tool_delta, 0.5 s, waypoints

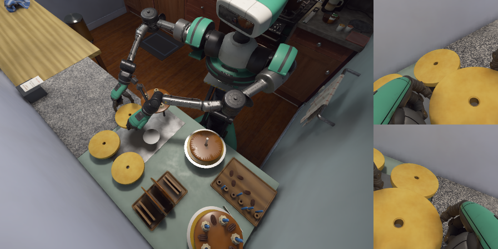R -330 777 552, 13 97 -20, -80 -2 -59, 56, tips 11 -2 124, 13 96 125, 6 44 74, -10 40 66, -21 39 59. L -250 776 449, -21 95 22, 74 1 67, 56, tips 11 1 124, 14 -95 125, 7 -43 74, -10 -40 66, -21 -39 60. Base. Camera 887, 1 87 50, 100 -1 0

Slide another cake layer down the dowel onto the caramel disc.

R513504479500501500499t508500501i504499501m500500499r500500500l500500500 L509498478501501501499t508500500i503501500m499500500r500500500l500499499 B501500500
